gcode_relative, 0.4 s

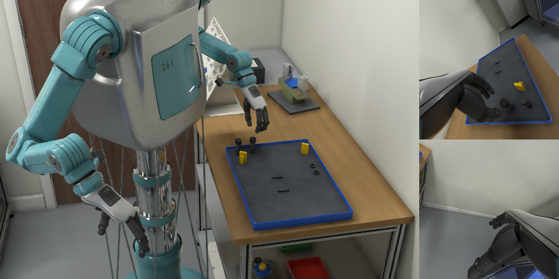R 287 -482 1093, 0 0 -100, 100 0 0, 96, tips 15 -12 123, 21 106 124, 4 106 125. L 221 293 973, 0 0 -100, -93 38 0, 34, tips 14 -22 125, 24 -71 126, 7 -71 125. Base. Camera 910 -1150 1888, -44 73 -52, 86 51 -1

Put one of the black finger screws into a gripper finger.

T2 G91 G1 X-1.4 Y-8.5 Z-8.5 A0.3 B0.1 C-1.0 S34.2
